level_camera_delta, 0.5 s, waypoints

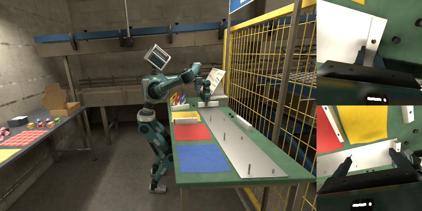R 318 328 1393, 0 100 0, 3 0 100, 110. L 442 511 1542, 0 100 1, 2 -1 100, 24. Base. Camera 559, -2 30 95, 100 7 0

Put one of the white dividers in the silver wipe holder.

R500500500 L500513500500500500477 B500500500
